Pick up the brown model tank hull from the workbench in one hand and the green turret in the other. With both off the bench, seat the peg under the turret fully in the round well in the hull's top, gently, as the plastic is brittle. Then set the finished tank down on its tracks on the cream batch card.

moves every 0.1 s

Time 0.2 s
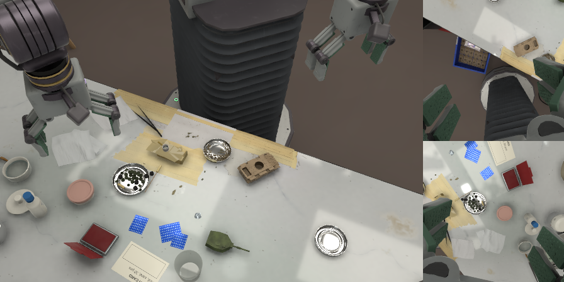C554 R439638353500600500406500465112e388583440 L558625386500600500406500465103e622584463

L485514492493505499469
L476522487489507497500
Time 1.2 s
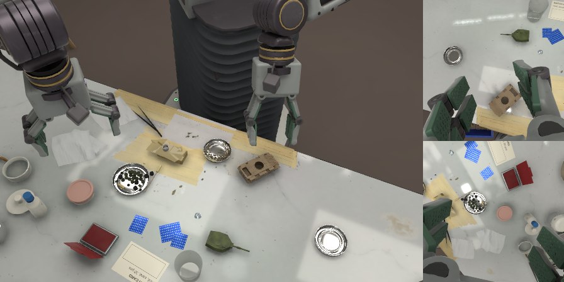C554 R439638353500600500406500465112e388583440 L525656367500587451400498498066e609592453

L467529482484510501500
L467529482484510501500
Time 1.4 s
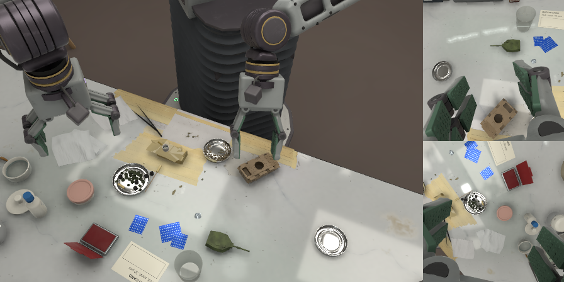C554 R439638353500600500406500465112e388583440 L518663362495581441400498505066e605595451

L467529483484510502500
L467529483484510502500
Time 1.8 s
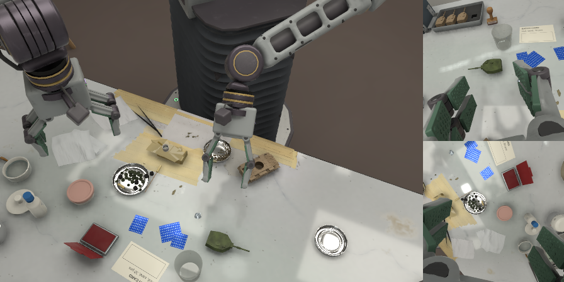C554 R439638353500600500406500465112e388583440 L503676354484566426402498520066e597604446

L468527483485510503500
L473524486486509502500
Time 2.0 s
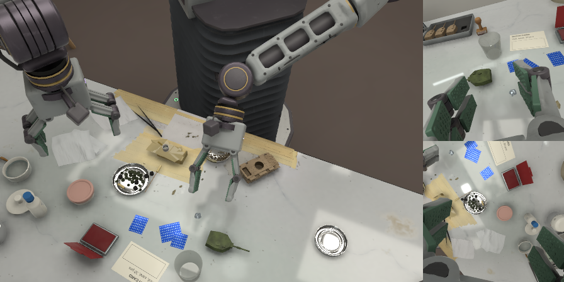C554 R439638353500600500406500465112e388583440 L496682350477557421404499528066e592611444

L479518490489507502500
L488510494493504502500
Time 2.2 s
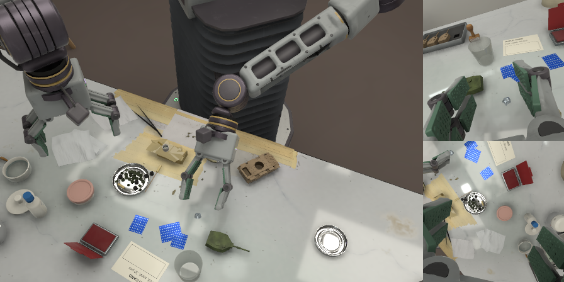C554 R439638353500600500406500465112e388583440 L492686348473551419405500532066e589617443

L496503498
hold
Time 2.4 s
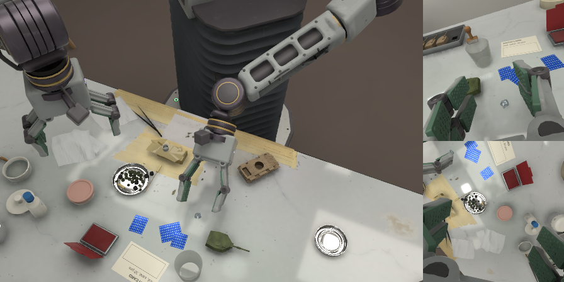C554 R439638353500600500406500465112e388583440 L491687348472550418405500532066e588619443

hold
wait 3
L501497502
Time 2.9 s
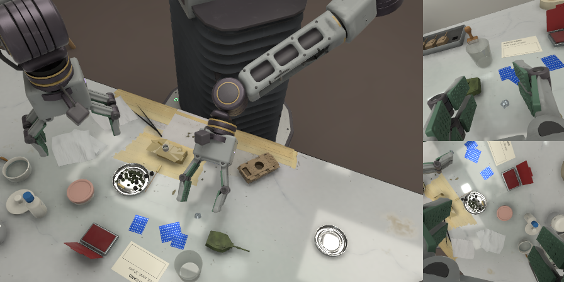C554 R439638353500600500406500465112e388583440 L492687348472550418405500532066e589620443

hold
hold
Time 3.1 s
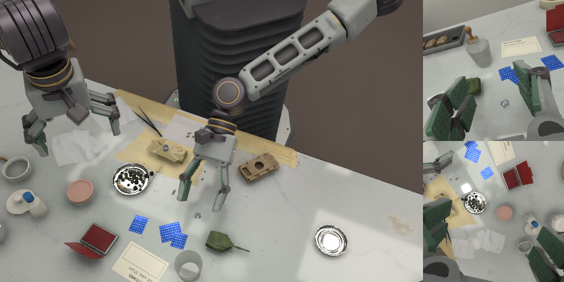C554 R439638353500600500406500465112e388583440 L492686348472550418405500532066e589619443

L501499500
L497505493
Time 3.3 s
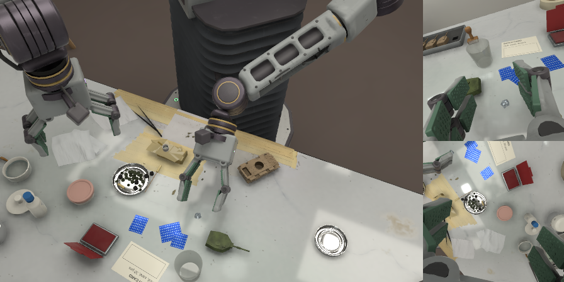C554 R439638353500600500406500465112e388583440 L492686348472550418405500532066e589619443

L493512486
L493517487
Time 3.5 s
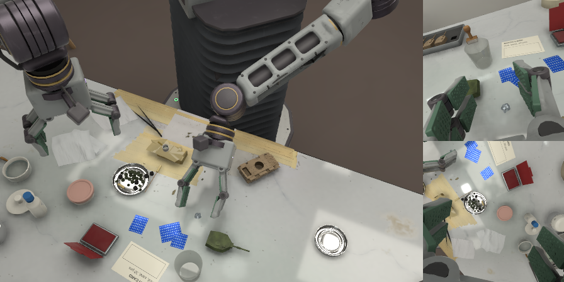C554 R439638353500600500406500465112e388583440 L490689344472550418405500532066e585622443

L496517490
L496511490
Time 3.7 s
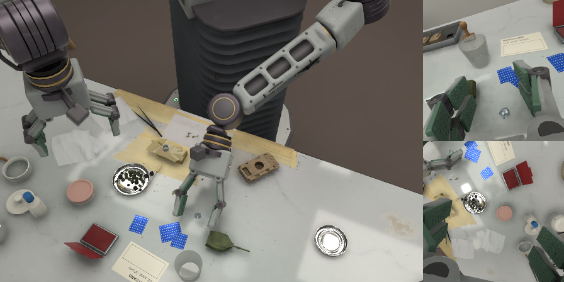C554 R439638353500600500406500465112e388583440 L489694342472550418405500532066e582625443

L495503486
L495499484
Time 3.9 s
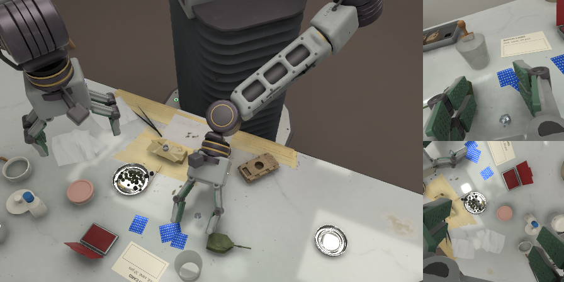C554 R439638353500600500406500465112e388583440 L488695338472550418405500532066e578627443

L496497484
L501496486
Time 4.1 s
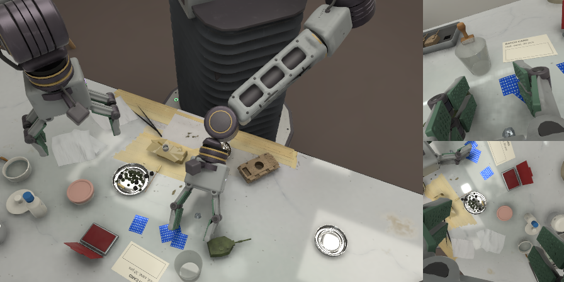C554 R439638353500600500406500465112e388583440 L487695334472550418405500532066e574628443

L504494490
L503486501
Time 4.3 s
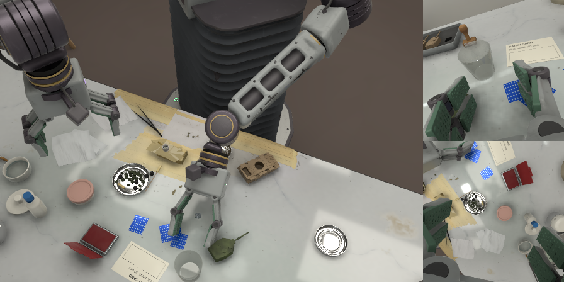C554 R439638353500600500406500465112e388583440 L487694332472550418405500532066e573627443

L504478510500501500500
R501498502 L514479510501506499500
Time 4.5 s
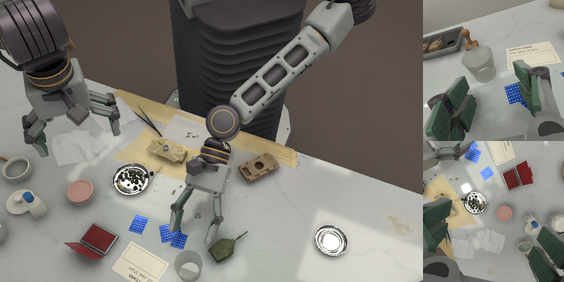C554 R439638353500600500406500465112e388583440 L488690334471550418406500533066e576624443

L526485506503512498500
L531491503504514497500
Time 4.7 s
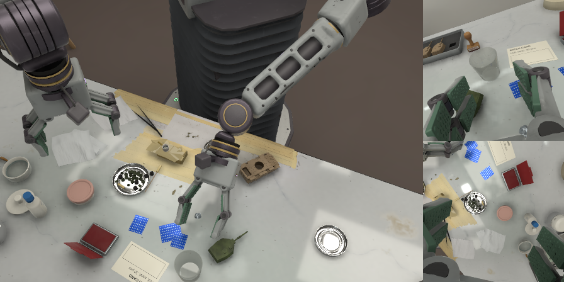C554 R439638353500600500406500465112e388583440 L493687335466552422409501541066e583619443

L530494502504513498500
L525495503504512498500e498461503
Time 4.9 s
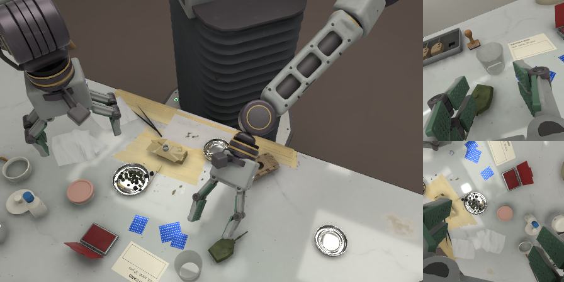C554 R440638353500600500406500465112e388583440 L499686335459555427413501550066e588613443

L521495502503509499500e482457503
L516495502502507499500
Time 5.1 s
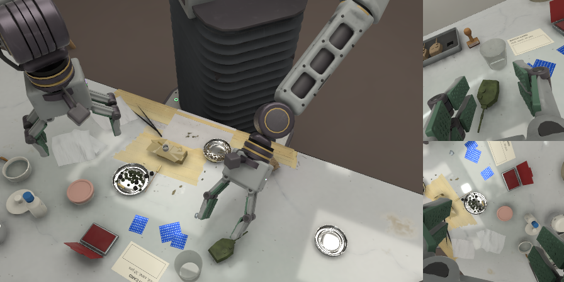C554 R439638353500600500406500465112e388583440 L503685335454557432417500556066e586604444

L515496502502506499500
L511496502
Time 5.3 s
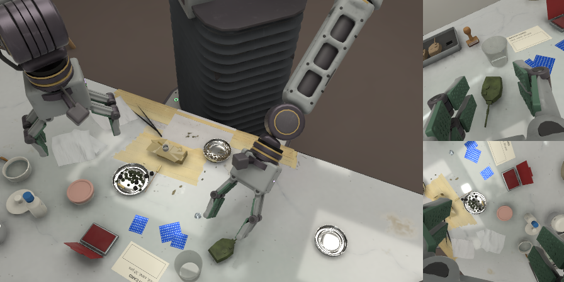C554 R439638353500600500406500465112e388583440 L506685335451558435420500560066e581597445

hold
hold
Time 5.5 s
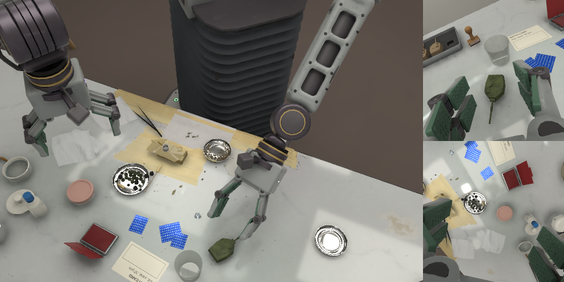C554 R439638353500600500406500465112e389583440 L508684334451558435420500560066e580596445

hold
hold
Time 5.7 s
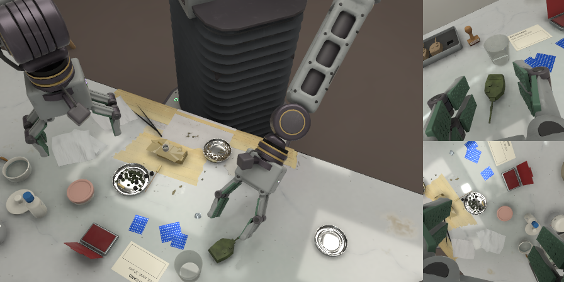C554 R440638353500600500406500465112e389583440 L508684335451558435420500560066e580596445

hold
L500500504
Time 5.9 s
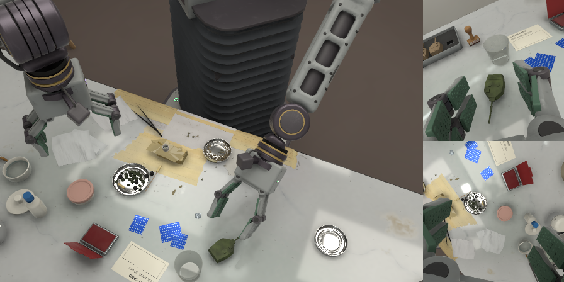C554 R439638353500600500406500465112e388583440 L507684335451559435420500560066e580596445

hold
hold
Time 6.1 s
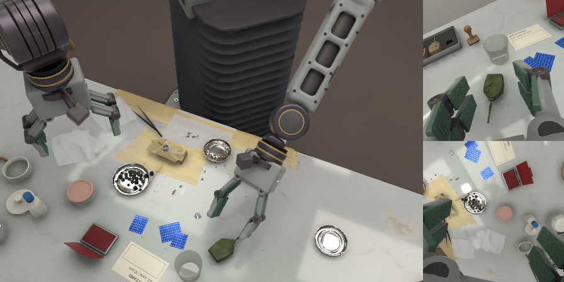C554 R439638353500600500406500465112e388583440 L507685335451559435420500560066e581596445

L500498503
hold
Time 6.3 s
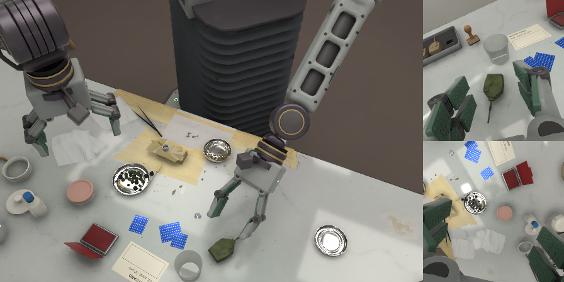C554 R439638353500600500406500465112e388583440 L507685335451559435420500560066e581596445

hold
L500499500500502500500
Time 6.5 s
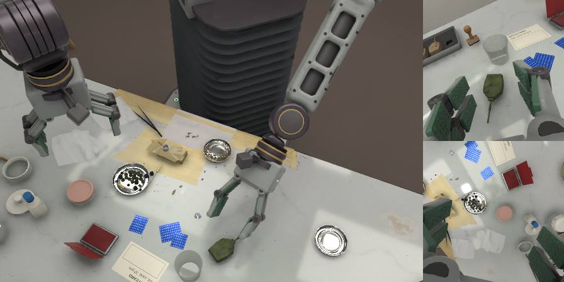C554 R439638353500600500406500465112e388583440 L507685335451559435420500560066e581596445

L500501499500505500500e484502499
L500502498500507500500e491509498
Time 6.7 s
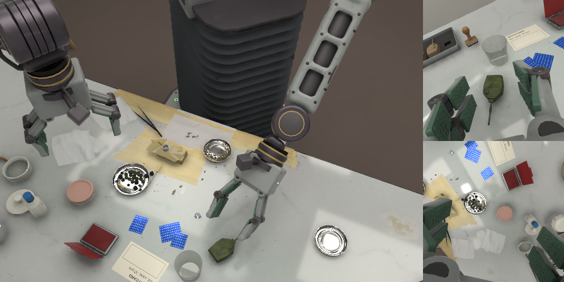C554 R439638353500600500406500465112e388583440 L507685334449558437423500563066e578596445

L502504498500507500500
L501503495500509500500e493518496
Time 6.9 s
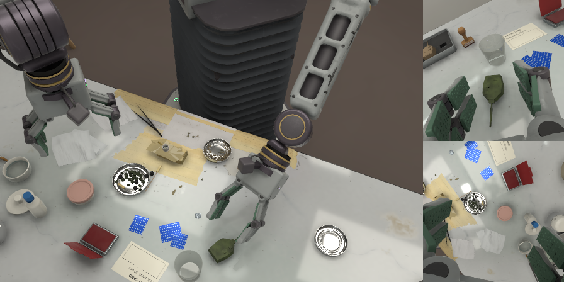C554 R439638353500600500406500465112e388583440 L507686333445559440426500567066e577598445

L501504493500512500500e496528494
L500507492500513500500e494536494
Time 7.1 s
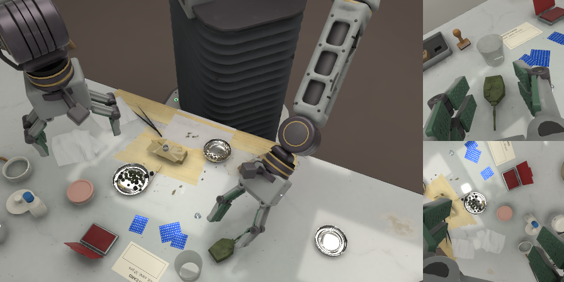C554 R439638353500600500406500465112e388583440 L507687331440559445433500574066e577602444

L498509491500512500488e491544495
Re502499498 L495510493500508500500e486542497
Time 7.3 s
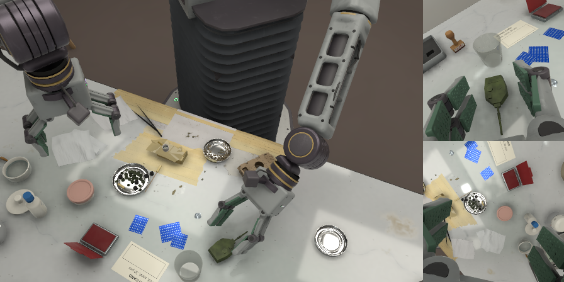C554 R439638353500600500406500465112e388583440 L506690329435559452440500580066e575611443

L494511495500503500500e483535499
L494506497e486525501
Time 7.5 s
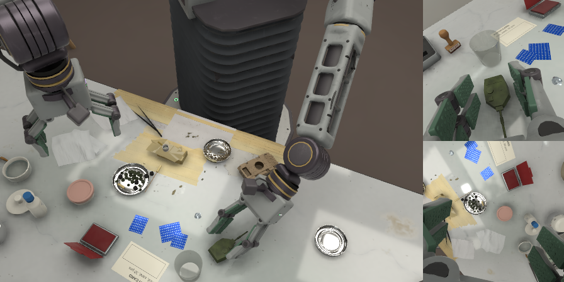C554 R439638353500600500406500465112e388583440 L505692327434559454442499582054e572617442

Le493515500
L501497501
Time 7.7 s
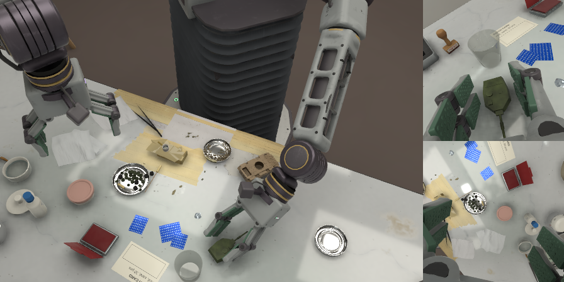C554 R439638353500600500406500465112e388583440 L504693327434559454442500582054e571619443

L502499503500500500481
hold
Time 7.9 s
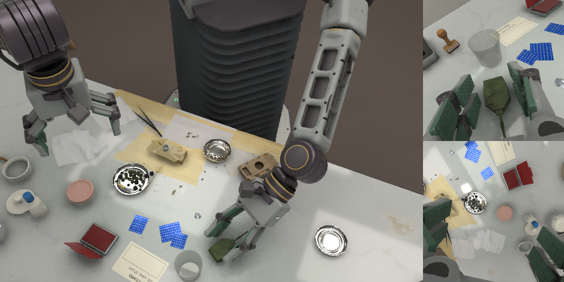C554 R439638353500600500406500465112e388583440 L504693327434559454442499582046e571620443

L501498502
hold
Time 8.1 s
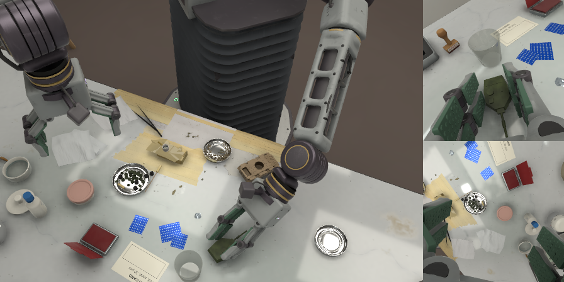C554 R439638353500600500406500465112e388583440 L504693327434559454442499582039e571620443

hold
L501498503499500500495
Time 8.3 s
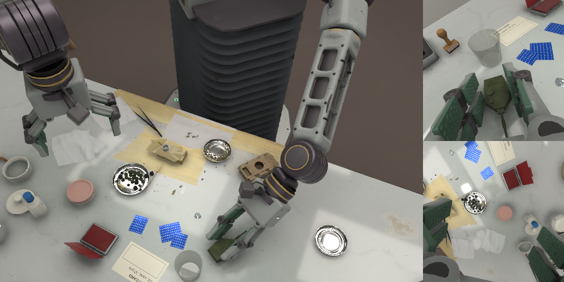C554 R439638353500600500406500465112e388583440 L504693327434559454442500582038e571620443

hold
L501498502500500500500
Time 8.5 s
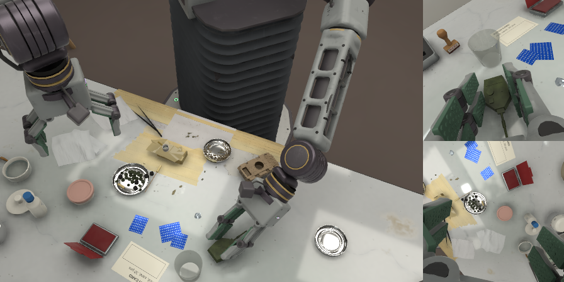C554 R439638353500600500406500465112e388583440 L504693327434559453442500582038e572619443

hold
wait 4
L501497502
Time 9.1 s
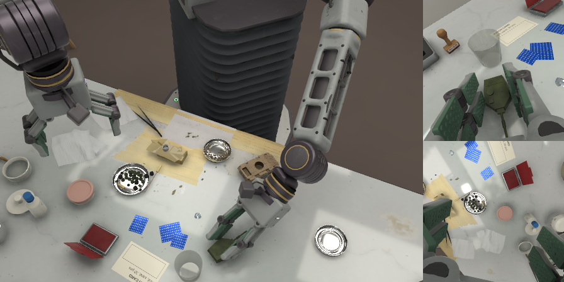C554 R439638353500600500406500465112e388583440 L504693327434559454443500582038e571620443

hold
hold
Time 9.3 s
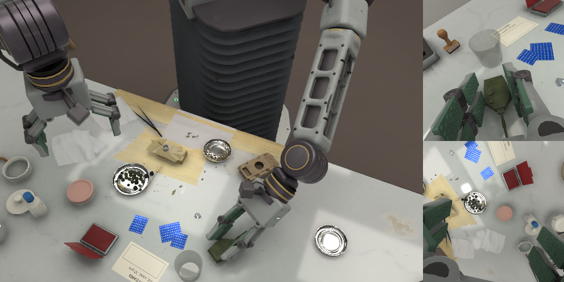C554 R439638353500600500406500465112e388583440 L504693326434559454443500582038e571620443

R502499503499500500500 L502495502
R513505507496499498500 L503484503
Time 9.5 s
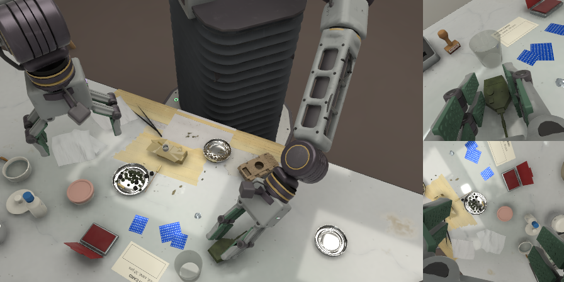C554 R440638353501600499406500465112e388584441 L504692326434559454443500582038e571619443

R526511512492499497500 L506473507500501500500
R534515515489499496500 L515474516500505500500
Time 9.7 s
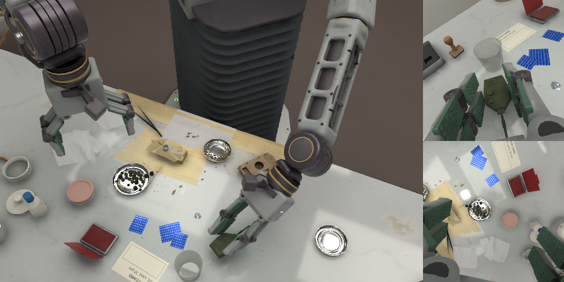C554 R447642356503600492407500464112e386586442 L506686328433559454443500583038e574613443

R538517517488498495500 L525479525500508500500
R541518518488497494500 L531482530500510500500
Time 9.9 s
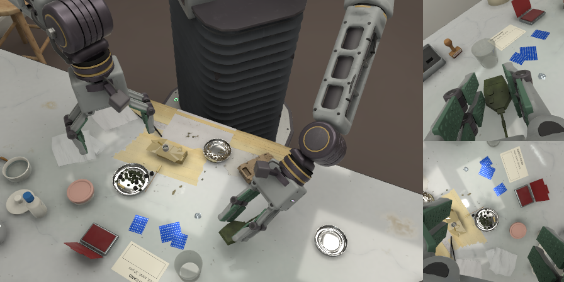C554 R456646359507598483407500462112e384590443 L512682334431559458449501586038e582606443

R542519518487497494500 L533483533501511500500
R543520518487498494500 L533484534501511501500
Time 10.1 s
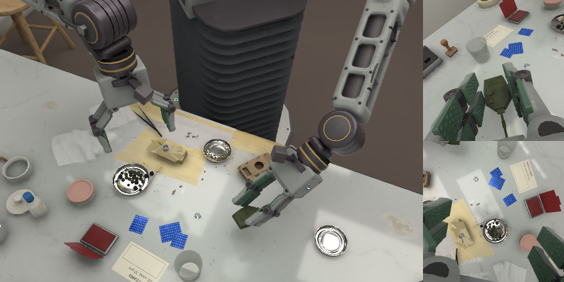C554 R465650363512596473408500460112e382594444 L519679341428559464456501590038e590600446

R543520519487498494500 L534484534501512501500
R543520518487498494500 L534485533501512500500
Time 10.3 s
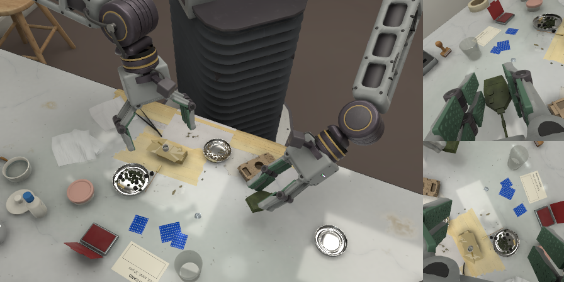C554 R475655367516592464409500459112e382595443 L526675347425559470463500593038e599595448

R543521518487497494500 L533485532500511500500
R543520518487497493500 L528487528500509500500
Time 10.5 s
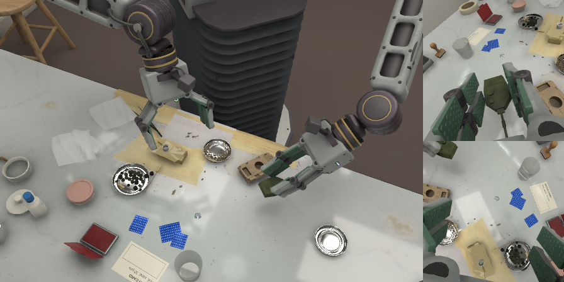C554 R484660370520587456410500457112e384592442 L533672354423559475470501595038e605591452

R543520519487497493500 L522490522501508500500
R540519517488498493500e521486477 L513494513
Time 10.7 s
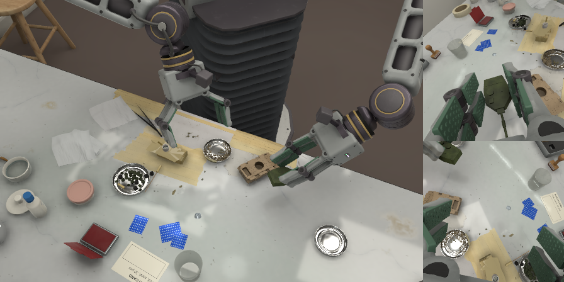C554 R493664374525582448410500456112e387588438 L537671358422559479475500597038e609588454

R537518516489498494500 L505497505500502500500
R536516515489497494500e532484472
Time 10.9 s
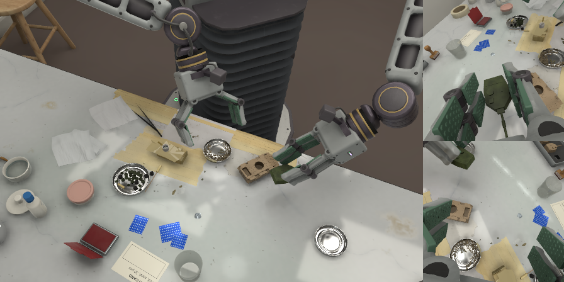C554 R501668377529576442411500455112e393586433 L537670358422559480476500597038e610588455

R535516515489497494500e541480470
R535516515490498494500e547483467 L501499502
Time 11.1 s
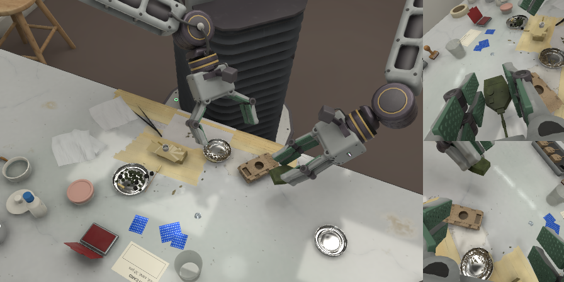C554 R509672380533570437412500453112e401581427 L537671358422559480476500597038e610588455

R533515514491498495500e544496467
R530515511491498495500e538511468
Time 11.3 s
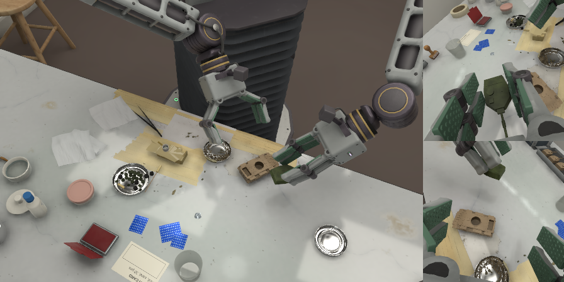C554 R516676383536565433412500452112e411579419 L537671358422559480476500597038e610588455

R527516509492498495500
R520520503494498497500 L500498501
